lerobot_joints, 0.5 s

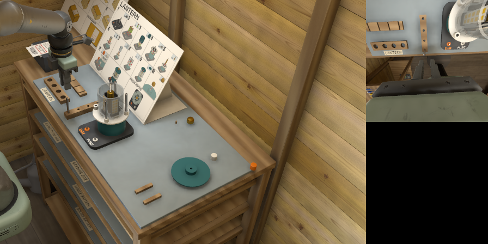R joints 12 7 44 116 -6 60 33, 387 196 165, 0 -1 -100, 4 -100 1, 16. Torso joints 516. Camera -62 -975 1100, 48 58 -66, 81 -58 8
{"j1.pos": 11.9, "j2.pos": 6.9, "j3.pos": 44.4, "j4.pos": 115.9, "j5.pos": -6.0, "j6.pos": 59.7, "j7.pos": 32.8, "grip.pos": 15, "t1.pos": 515.7}

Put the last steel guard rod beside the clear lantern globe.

{"j1.pos": 10.0, "j2.pos": 11.5, "j3.pos": 44.8, "j4.pos": 119.7, "j5.pos": -10.1, "j6.pos": 52.6, "j7.pos": 40.4, "grip.pos": 15, "t1.pos": 516.0}
